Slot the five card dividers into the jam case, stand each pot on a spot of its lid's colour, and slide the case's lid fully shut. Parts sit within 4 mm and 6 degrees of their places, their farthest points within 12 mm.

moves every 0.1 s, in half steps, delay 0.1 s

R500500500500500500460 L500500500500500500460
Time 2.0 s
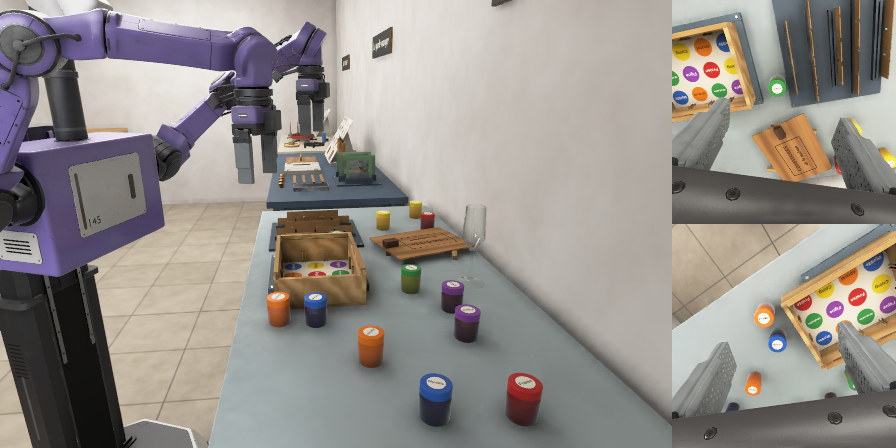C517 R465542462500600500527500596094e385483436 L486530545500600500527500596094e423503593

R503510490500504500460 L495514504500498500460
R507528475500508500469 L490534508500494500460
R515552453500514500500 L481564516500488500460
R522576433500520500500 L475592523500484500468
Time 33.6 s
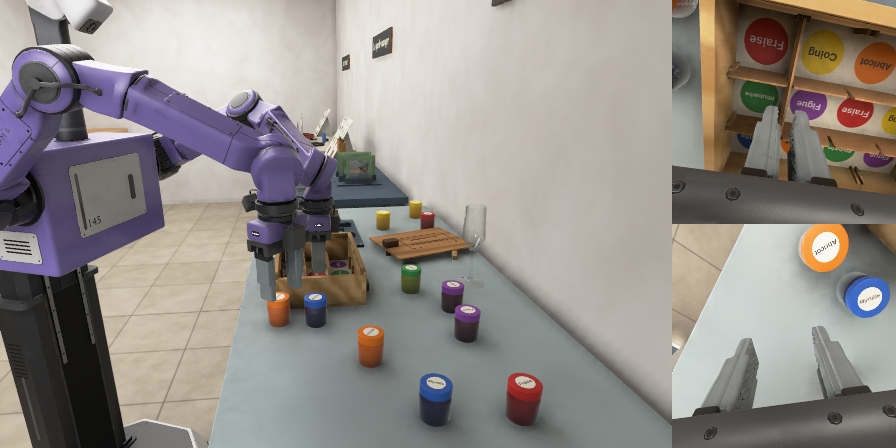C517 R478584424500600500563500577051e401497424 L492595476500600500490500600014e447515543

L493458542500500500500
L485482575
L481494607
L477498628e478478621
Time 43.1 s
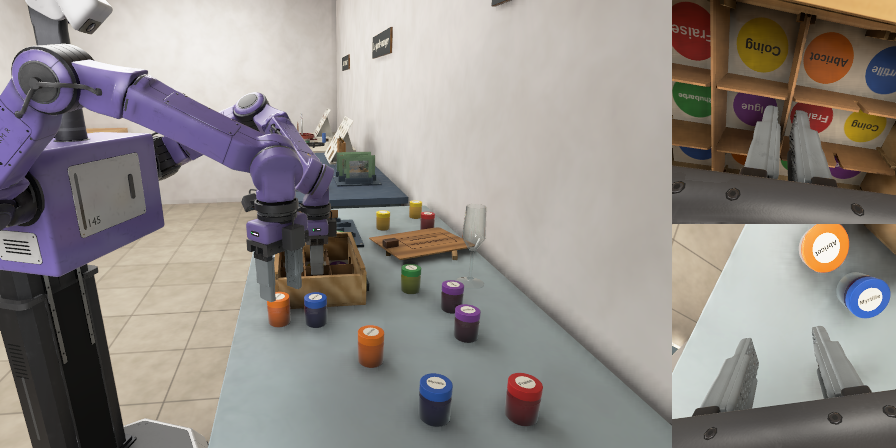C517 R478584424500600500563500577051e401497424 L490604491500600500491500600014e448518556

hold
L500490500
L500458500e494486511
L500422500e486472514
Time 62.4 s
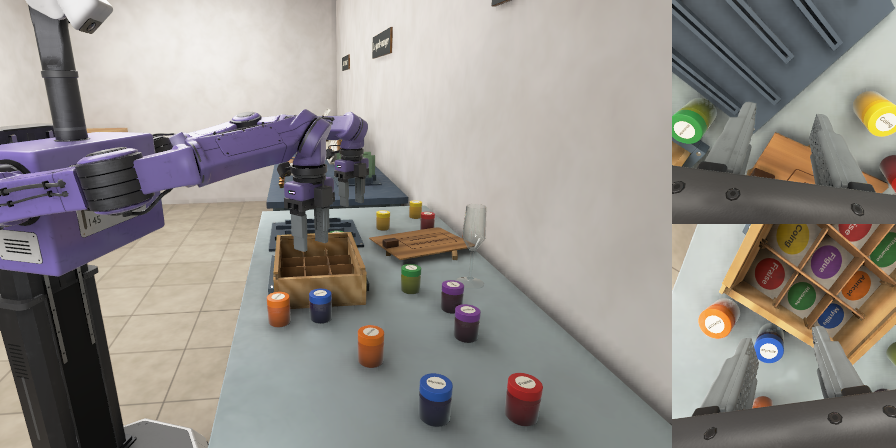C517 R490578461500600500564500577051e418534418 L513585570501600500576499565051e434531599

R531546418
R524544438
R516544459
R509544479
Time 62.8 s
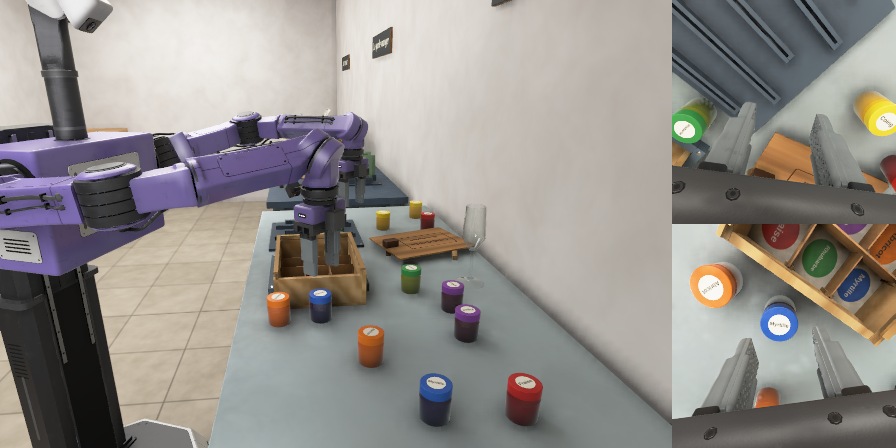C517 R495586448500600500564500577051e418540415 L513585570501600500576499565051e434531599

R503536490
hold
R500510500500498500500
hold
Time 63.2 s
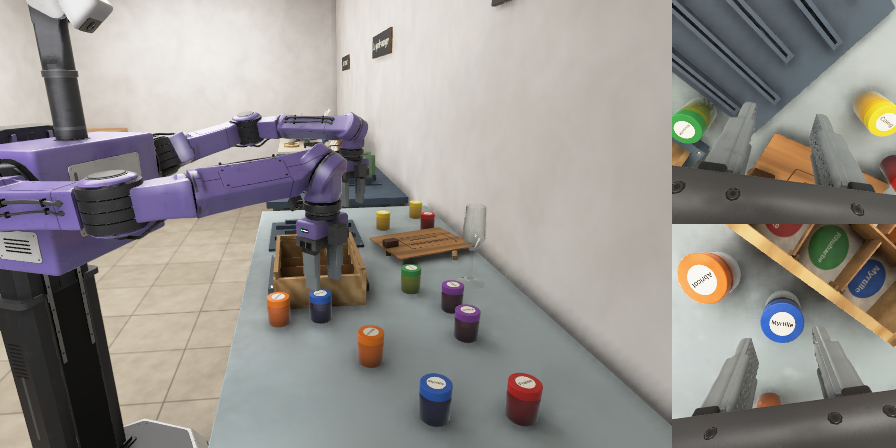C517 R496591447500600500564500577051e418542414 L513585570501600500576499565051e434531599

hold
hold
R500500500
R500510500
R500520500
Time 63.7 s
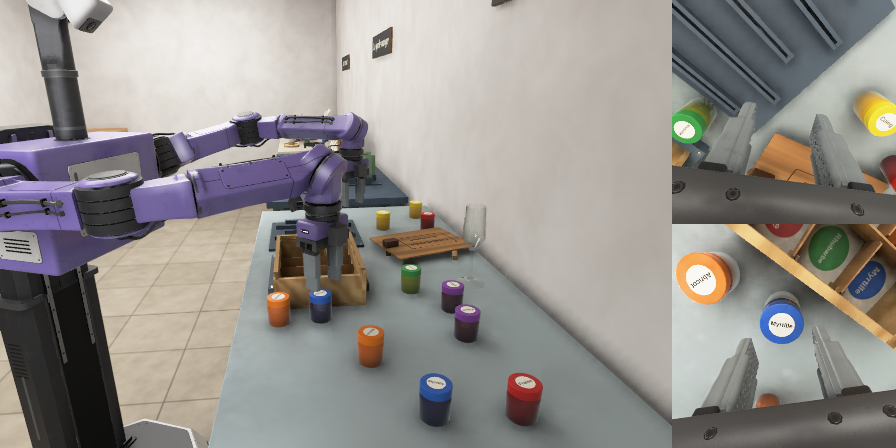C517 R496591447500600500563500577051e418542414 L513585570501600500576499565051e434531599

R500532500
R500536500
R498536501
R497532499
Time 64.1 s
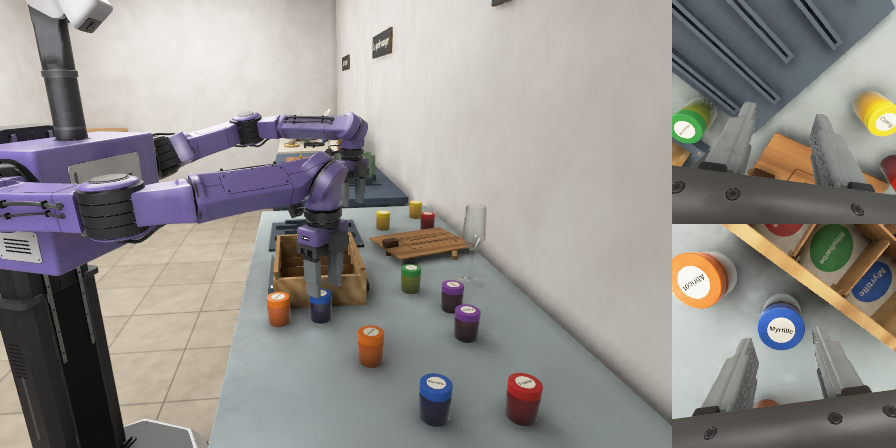C517 R496596447500600500563500577051e418544414 L513585570501600500576499565051e434531599

hold
R500512500
R500504500e502508499
R500502500499502498490e502508499
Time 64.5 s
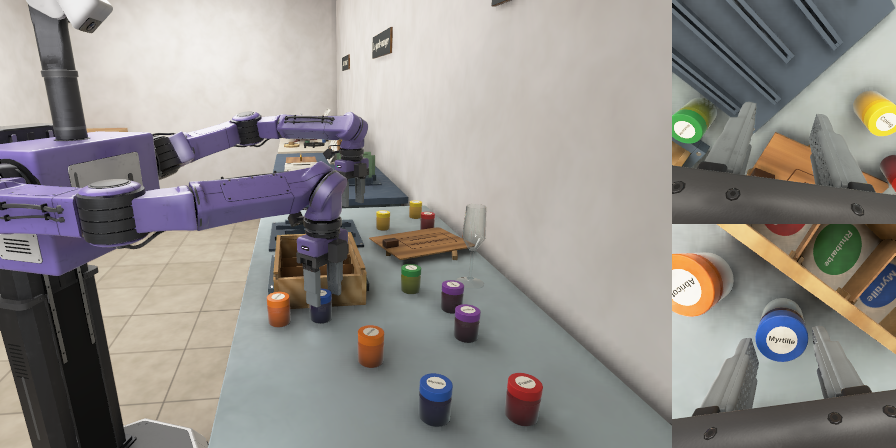C517 R495599447500600500563500577051e418545414 L513585570501600500576499565051e434531599

hold
hold
R499500498498500501497
hold
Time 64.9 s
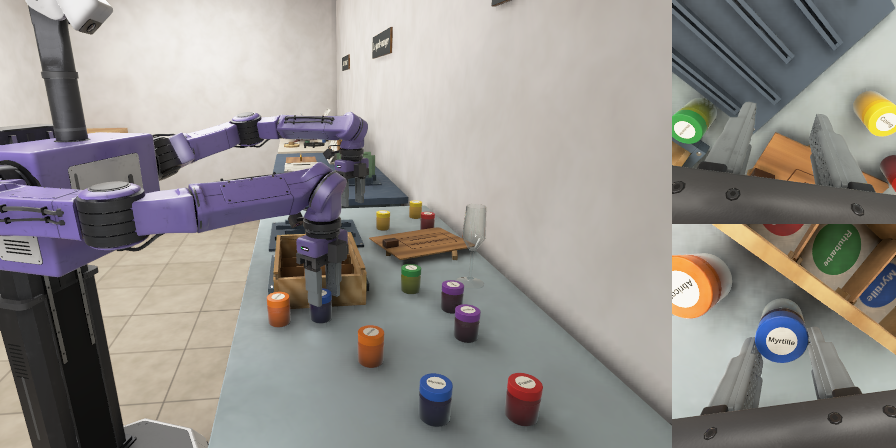C517 R496599447501600500564500577043e418546414 L513584570501600500576499565051e434532599

hold
R500500500
hold
hold
R500474500
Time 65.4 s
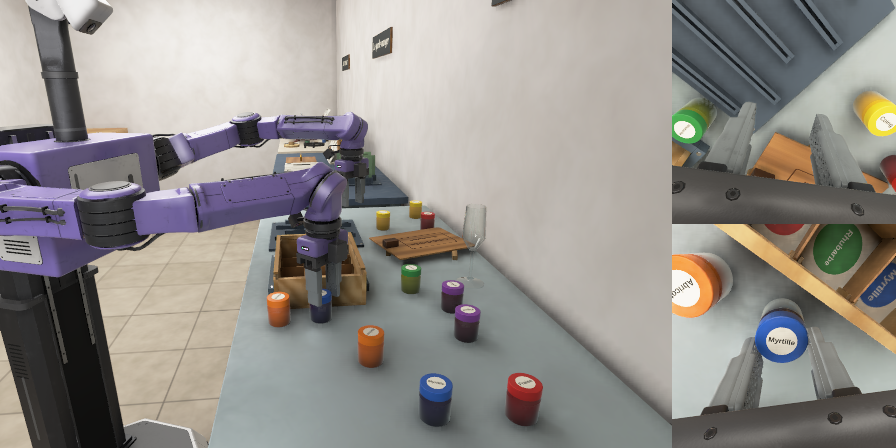C517 R496599447500600499564500577043e418546414 L513584570501600500576499565051e434532599

R500446500
R500408500
R498384501e502446514
R498378505e497446519
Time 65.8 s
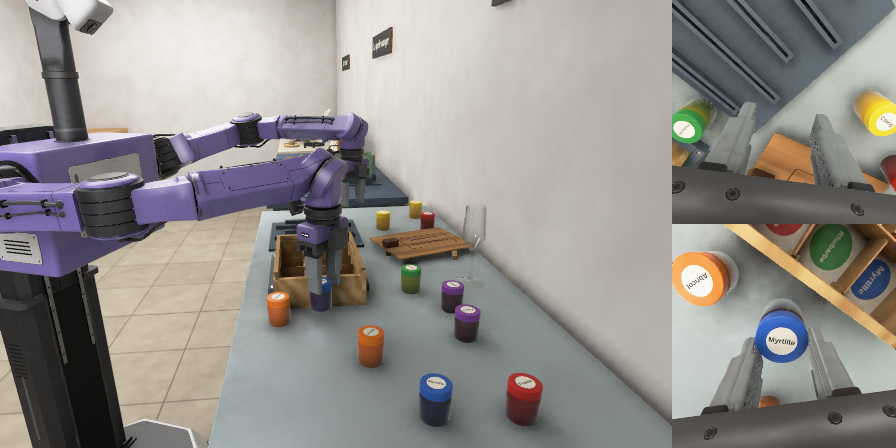C517 R496588447500600499564501577043e418540415 L513585570501600500576499565051e434532599

R495390515e499452524
R487420542
R478450574
R467476604
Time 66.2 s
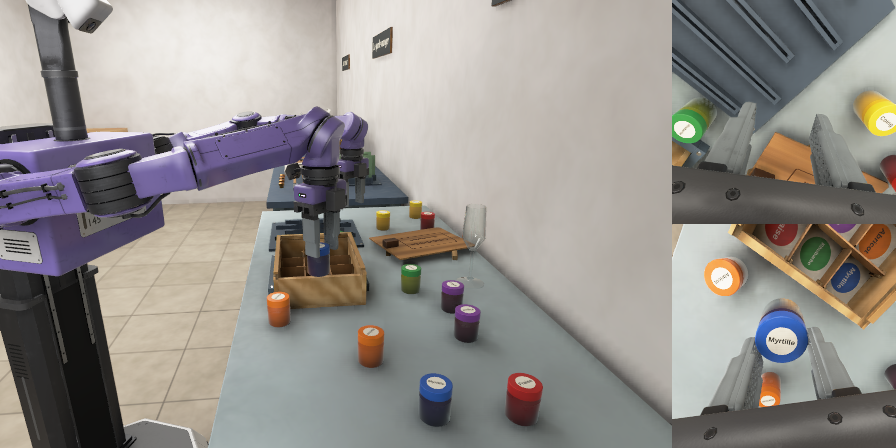C517 R495574450500600499564500577043e418534418 L513585570501600500576499565051e434531599

R461490626e504490542
R458496636e503490550
R456500641e506494562
R457500643e503492572
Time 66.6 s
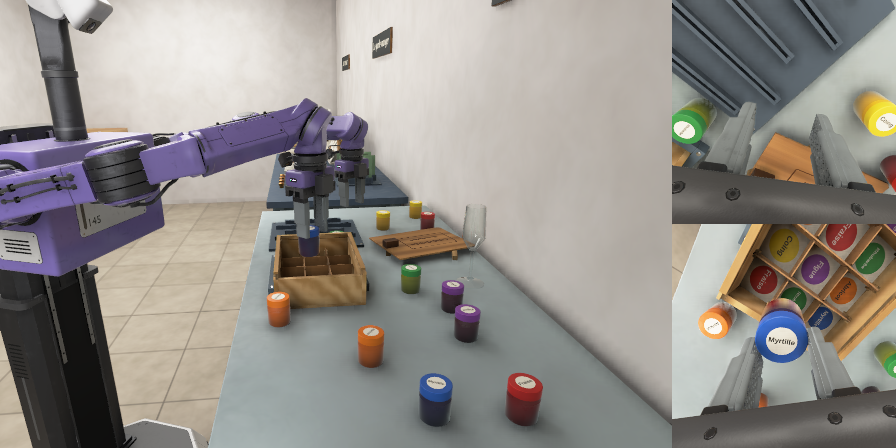C517 R488572472500600499564501577043e419531426 L513585570501600500576499565051e434531599

R455500644e499494578
R455498644e498494590
R455498639e490494593
R460498624e487496590
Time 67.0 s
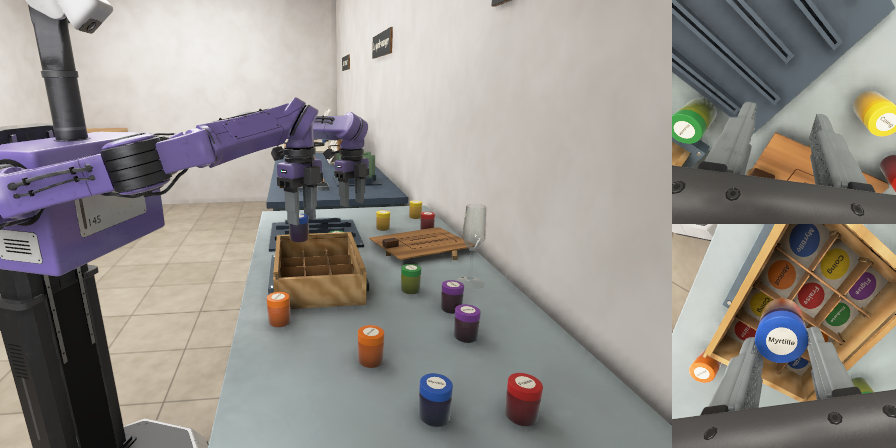C517 R481572492500600499564501577043e419530436 L513585570501600500576499565051e434531599

R469502599e487502574
R479514565502500499500
R489532532
R496554512
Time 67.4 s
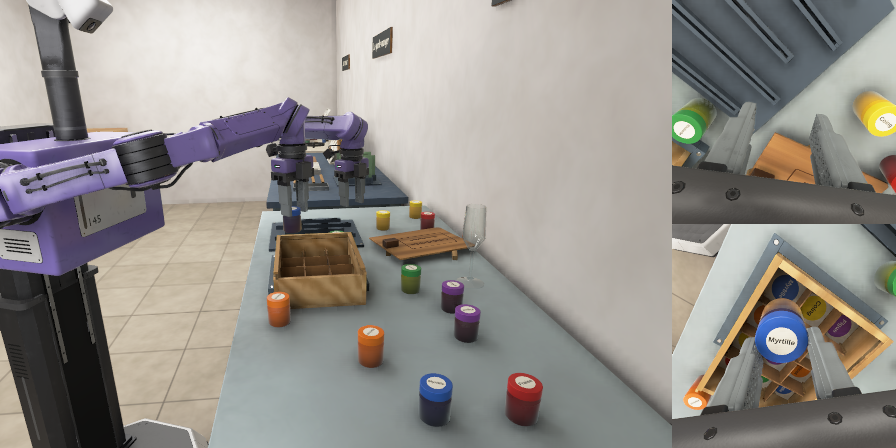C517 R476573508500600499564501577043e418530449 L513585570501600500576499565051e434531599

R499570503
R500572500
R498564501
R498544501
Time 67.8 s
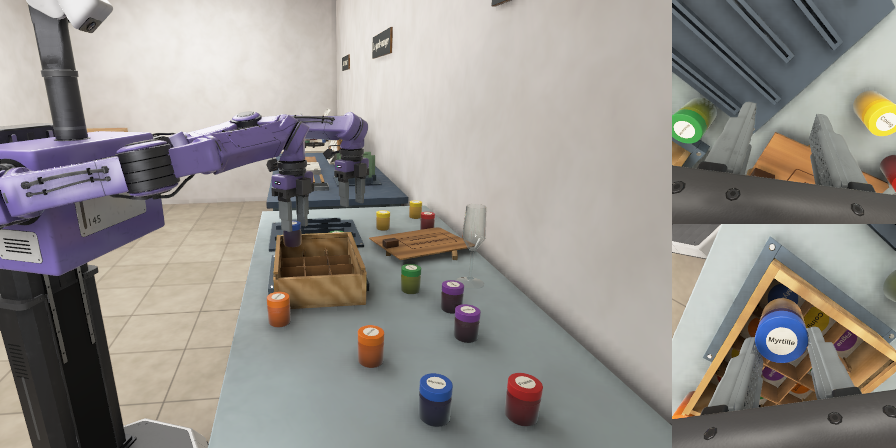C517 R476585508500600499564500577043e419535447 L513585570501600500576499565051e434531599

hold
R499508498
hold
hold
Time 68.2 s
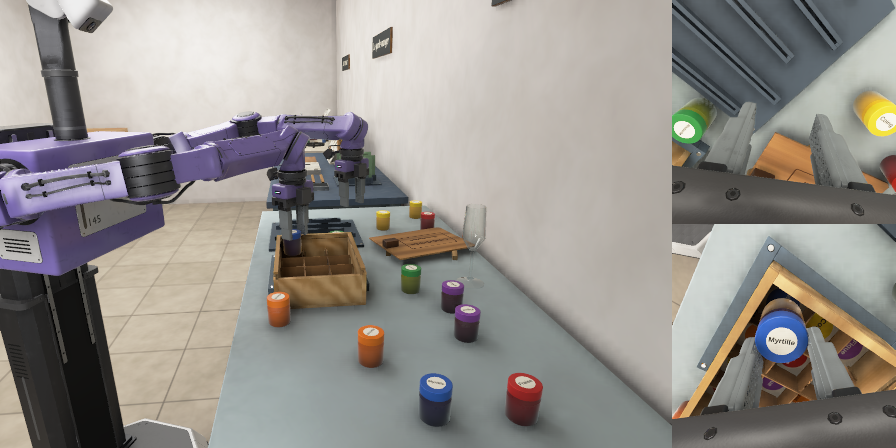C517 R476588508500600500564500577043e419536447 L513585570501600500576499565051e434531599

R498508501e503512501
R497520503500498500500
R495530504
R497536503
R498534501
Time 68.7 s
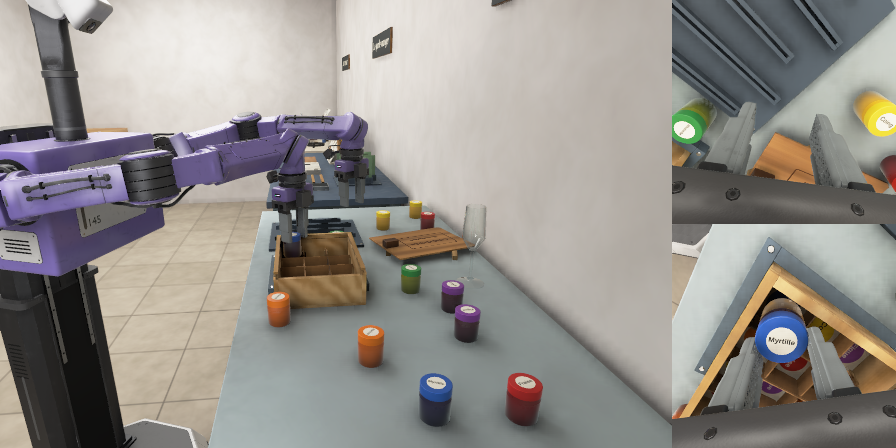C517 R476590509500600500563500577043e419538447 L513585570501600500576499565051e434531599

R500530500
R500524500
R500520500
R500514500
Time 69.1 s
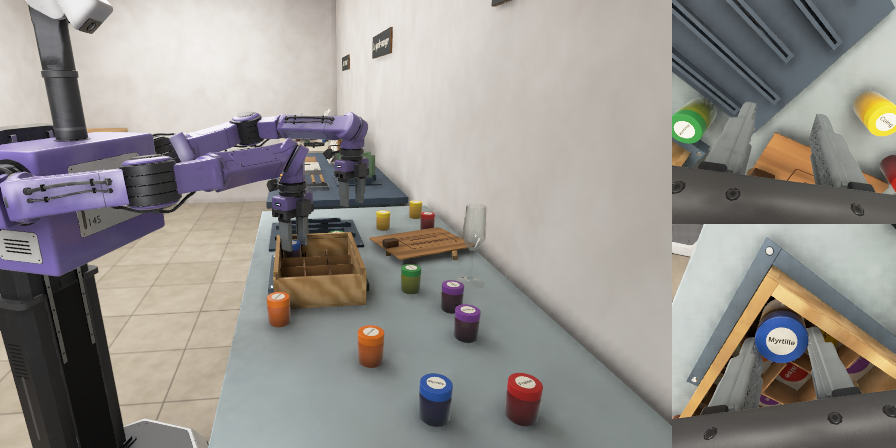C517 R476596509500600500563500578043e419541447 L513585570501600500576499565051e434531599

hold
hold
hold
hold
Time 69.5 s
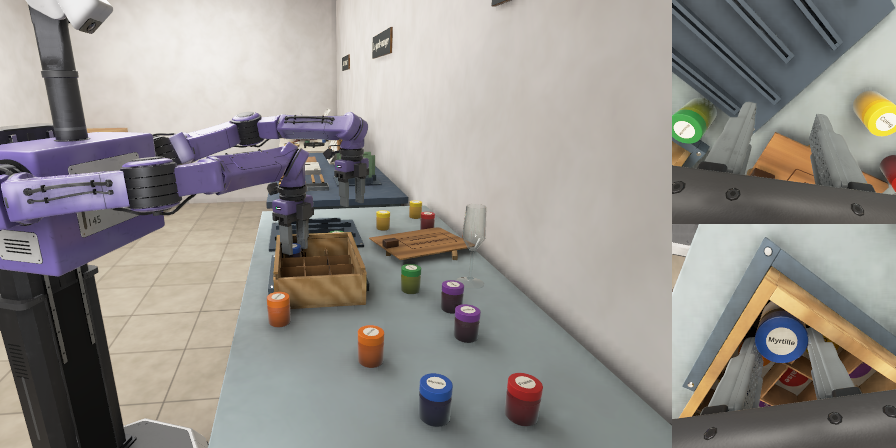C517 R476597509500600500563500578043e419541447 L513585570501600500576499565051e434531599

R499500498500500500503 L499500487500508500500
R499494498 L498500475500518500500
R499464498 L497500456500532500500
R500432500e495470504 L496500443500542500500
R499424498e498472505 L494500433500548500500
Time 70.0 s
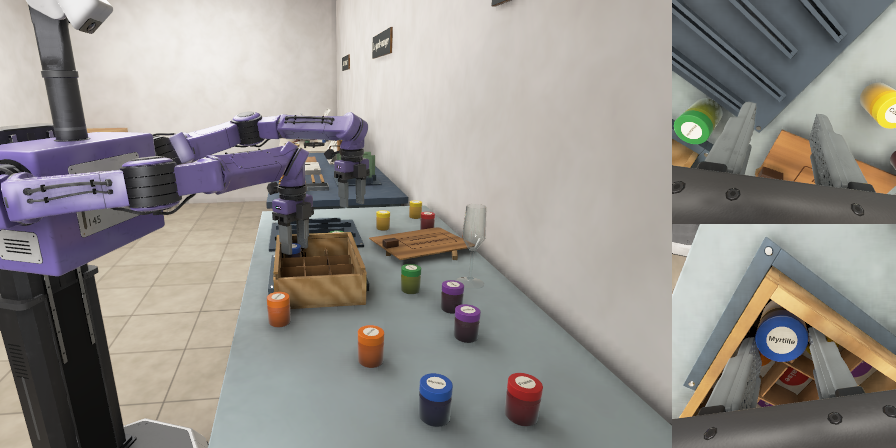C517 R476596509500600500563500578046e419541447 L513585567501600500581499559051e435531598

R497438493501500502505e497474497 L495500429500552500500
R495462467500496500500e505484464 L497500428500552500500
R494482438500492500500 L497502428500554500500
R492492402500486500500 L496502426500552500500
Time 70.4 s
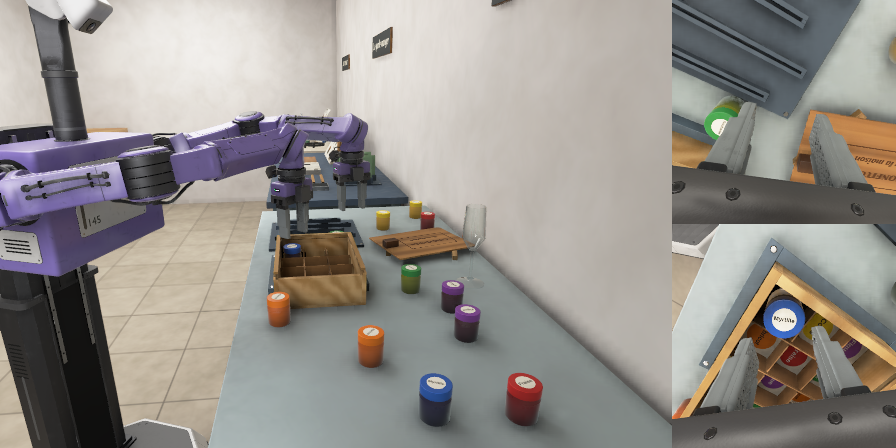C517 R475586507500600500562500578051e420536442 L513585555501600500595499531051e439531594

R487498373501484502500e499498364 L496500426500552500500
R485500357501482502500e492504359 L496500426500552500500
R483502352501480502500e480512357 L496500426500552500500
R484500349500478500500e473512366 L497500428500552500500
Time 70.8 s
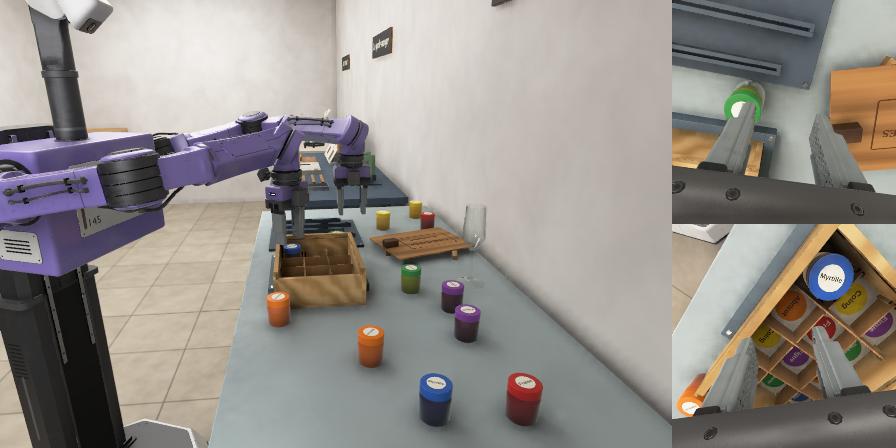C517 R474585488500600500556500583051e419536421 L512585544500600500600500503051e442530589

R484500349498478501500e464514374 L495500431498552501500
R483500347498480501500e456512382 L495502439498546501500
R483502347499480503500e451518390 L497500450497536499500
R483500347499480503500e445514397 L498500468499522498500
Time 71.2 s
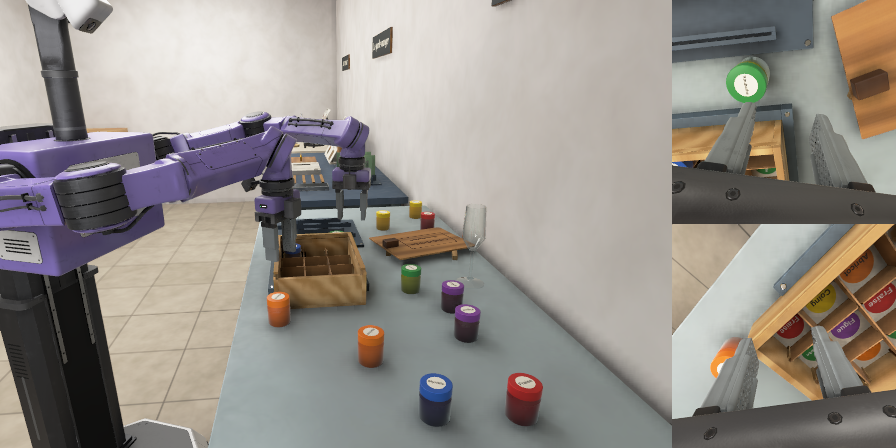C517 R472585467501600500547500588051e415538405 L512585534500600500598500478051e445531584

R483502347499480503500e442520405
R483502347498480501500e435518410
R485502346500480500500e437520420 L499500498500502500500
R486500348500478500500e433520426
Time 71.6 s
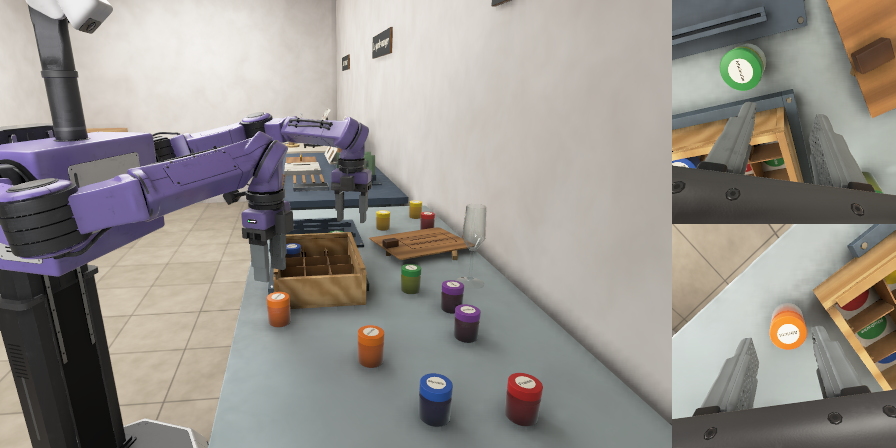C517 R470585443500600500537500593051e406541389 L512585530501600500595499469051e446531582

R486500348500478500500e434518434
R484500349498480501500e435518442
R484502349498480501500e438516450
R484500349498480501500e443516456
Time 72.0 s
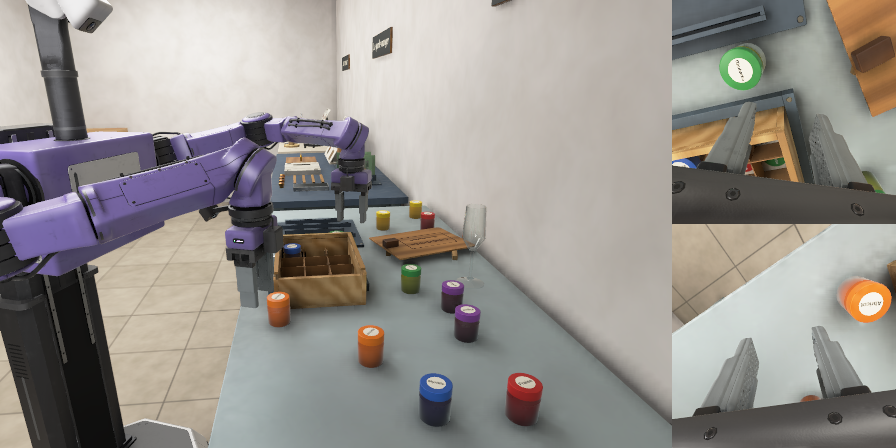C517 R468585416501600500524499597051e393544376 L512585530501600500595499468051e446531582

R484500349498480501500e446512464
R484500349498480501500e452510472
R483500353500480500500e460510475
R486500372500484500500
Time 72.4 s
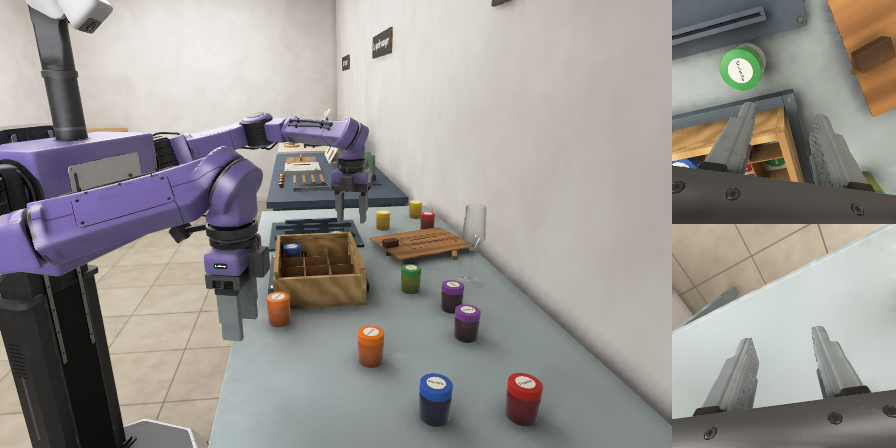C517 R466585395500600500515500599051e387546371 L512585530501600500595499468051e446531582

R488500397500486500500
R492500434
hold
hold
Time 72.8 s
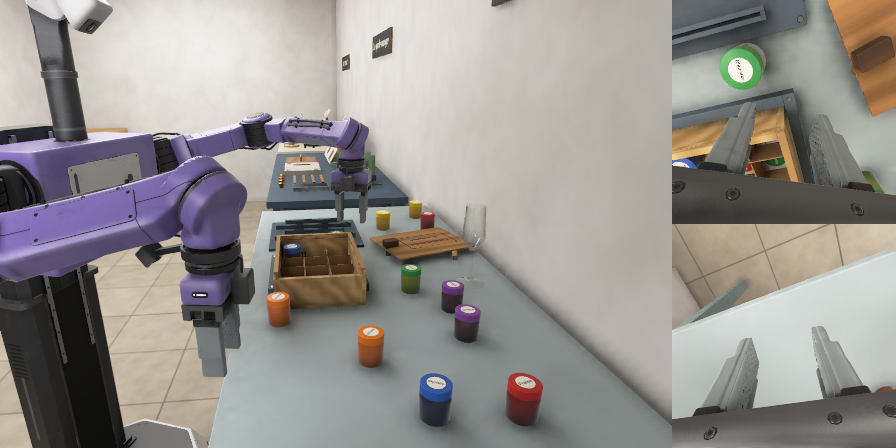C517 R464585376500600501506499600051e382547369 L512585530501600500595499469051e446531582

hold
hold
B501500501
B507500508
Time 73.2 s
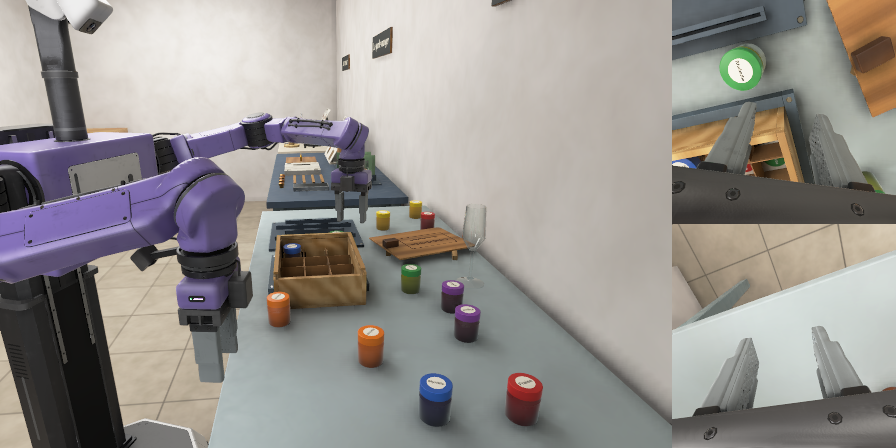C517 R464585375500600500506500600051e382547369 L512585530501600500595499469051e446531582

B519500521
L503502503 B534501537
R512504502 B546502551
L509508505 B555503560
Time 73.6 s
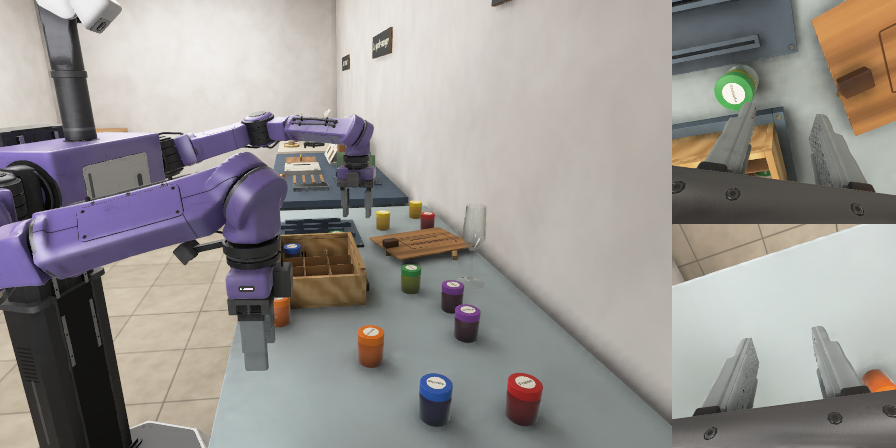C517 R482585382501600500498500600051e396547369 L517584540501600500597499476051e448531586

R509502505 B561504565
L500500504 B563504566
B561504564
L499500503 B555503558
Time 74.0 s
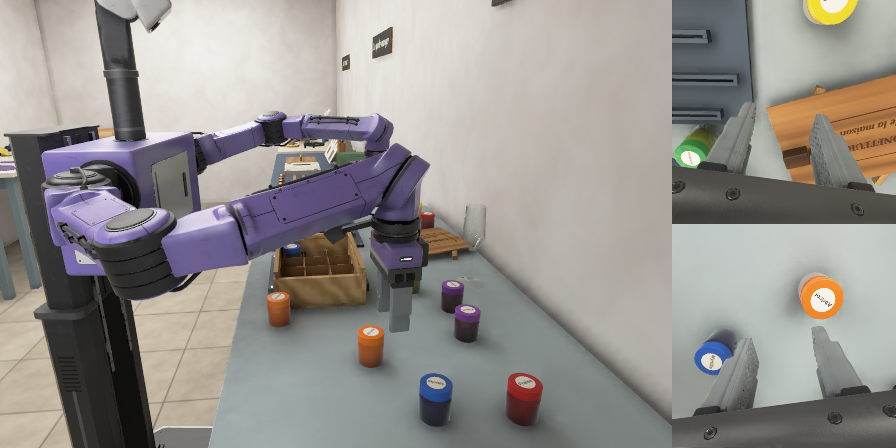C517 R534585410500600500477500597051e457547379 L534585571501600500600499497051e455531602

B547502550
R495496498 B536502538
L494496496 B523501525
R491496495 B509501510
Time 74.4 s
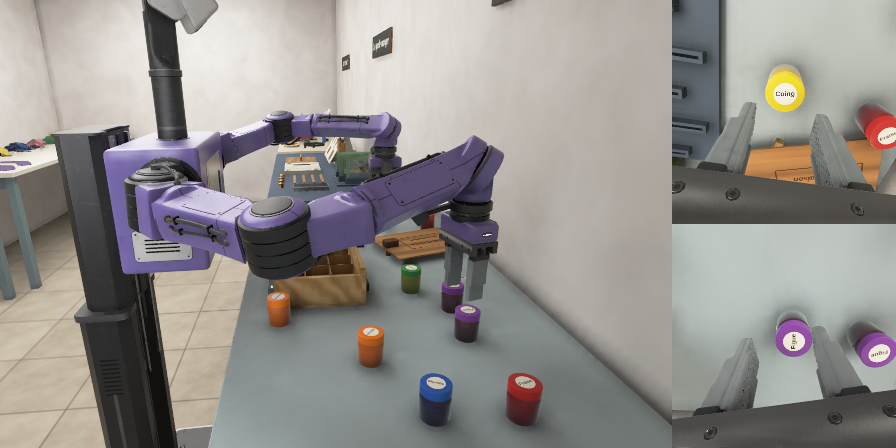C517 R559586430499600500465500594051e486547390 L540586590500600500600500510051e457531611

R491496493 L495494493
hold
hold
hold
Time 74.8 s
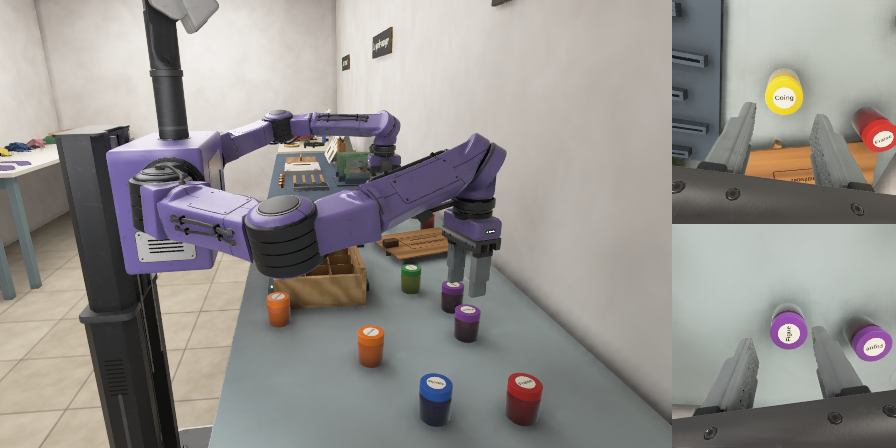C517 R558585428500600500465500594051e486547390 L539585589501600500600499509051e458531611

hold
hold
hold
L499498498
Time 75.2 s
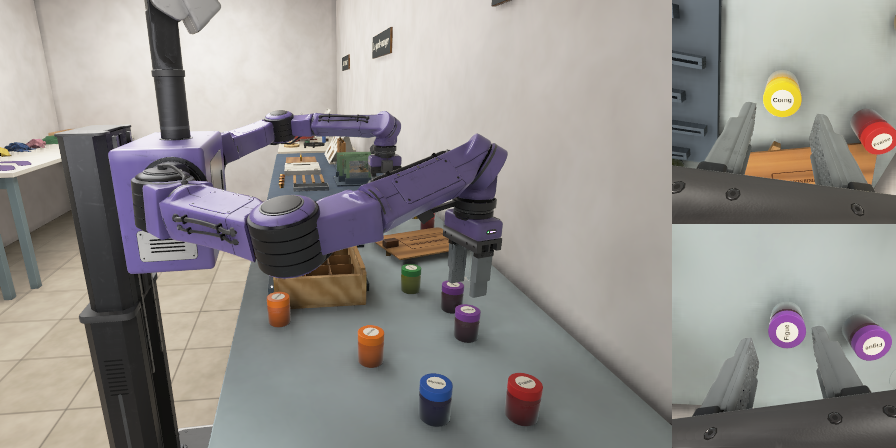C517 R558585429500600500465500594051e486547390 L539585590501600500600499510051e457531611

hold
hold
hold
hold
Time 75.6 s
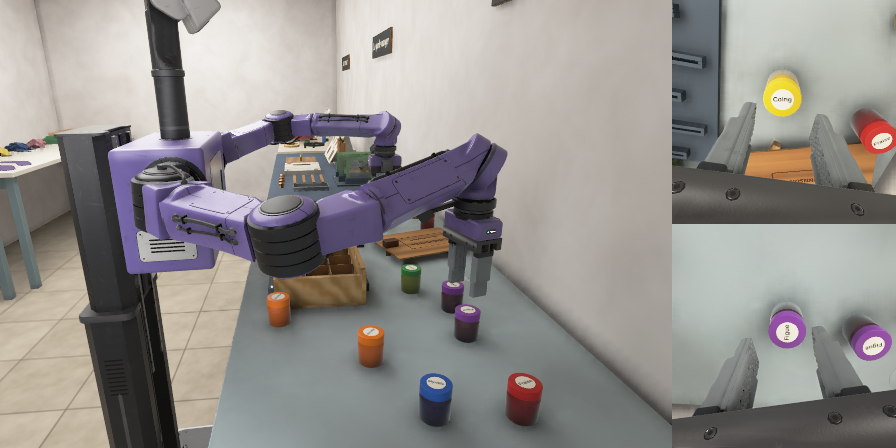C517 R558585429500600500465500594051e486547390 L539585590501600500600499510051e457531611

R498518501 B500500500
R499536503
R499554503
R499562503
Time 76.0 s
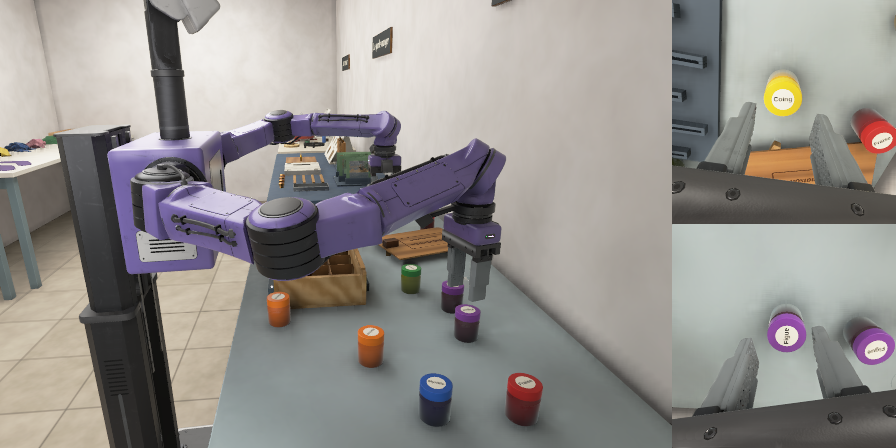C517 R558588429500600500465500594051e486547390 L539585590501600500600499510051e457531611

R499560503
R498554501e497528499
R500536500e497520499
hold
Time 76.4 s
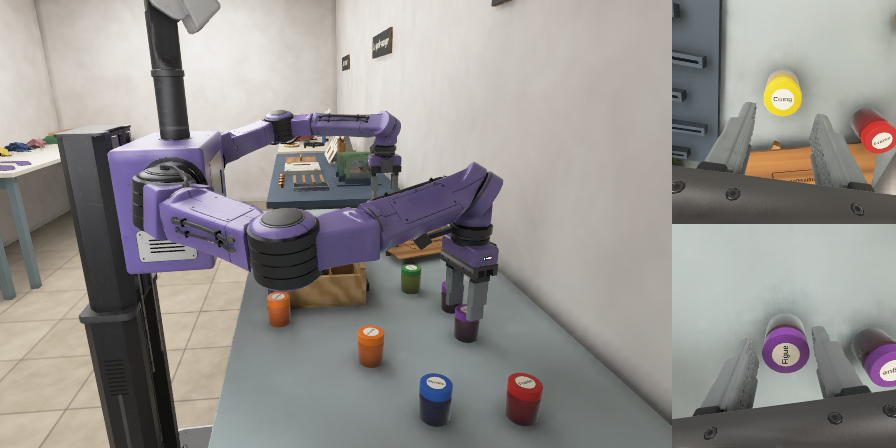C517 R558598430500600500465500594051e485552389 L539585590501600500600499510051e457531611

hold
R500500500500500500490
hold
hold
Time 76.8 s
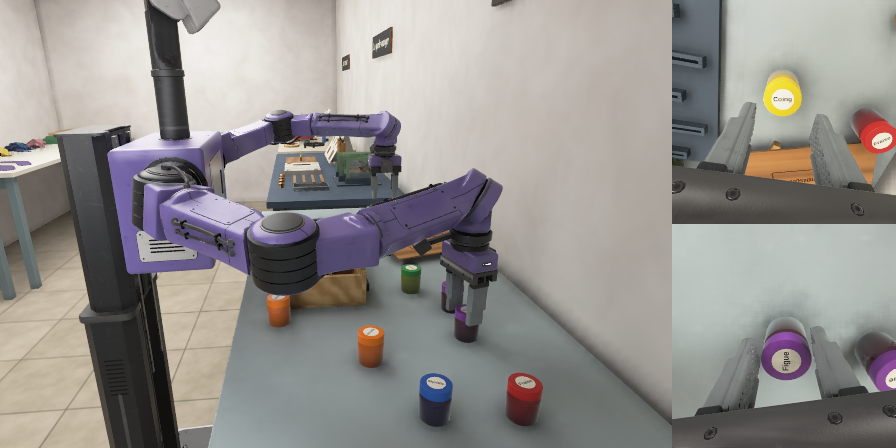C517 R558599430500600500465500594043e485552389 L539585590501600500600499510051e457531611

hold
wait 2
R490472513499498498500
R480444530499494498500
R465414551500490500500
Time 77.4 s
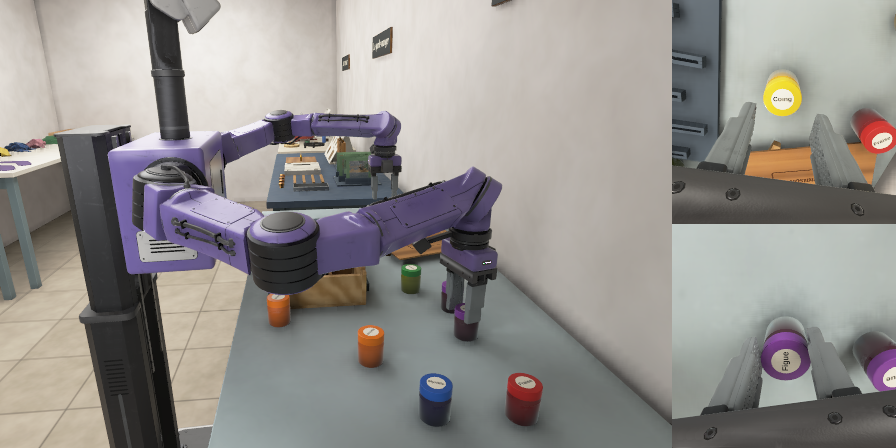C517 R557596431500600500464500593043e485551389 L539585590501600500600499510051e458531611

R453400569500488500500e507462506
R442400584500486500500
R433410596500482500500
R425434606500480500500
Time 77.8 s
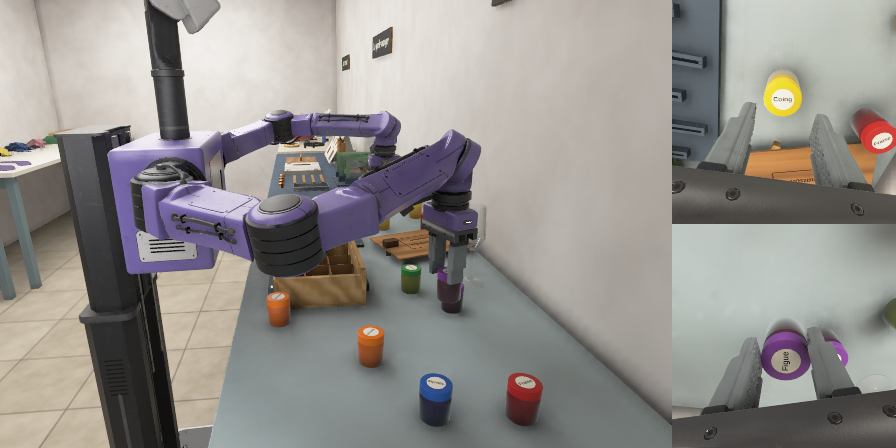C517 R549581443501600500457500590043e486544390 L539585590501600500600499510051e458531611

R419458615501478502500e516474524
R415478621501478502500e521482530
R414490624501478502500e527488541
R412498624501478502500e530488546
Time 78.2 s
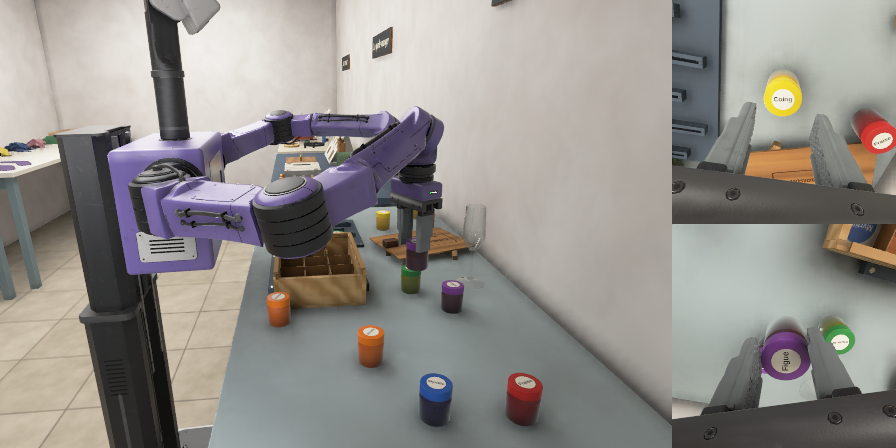C517 R536576461501600500447500585043e489541394 L539585590501600500600499510051e458531611

R412500624501476502500e534492557
R412500624500476500500e535488564
R412498624500476500500e536488572
R412498624500478500500e534486579
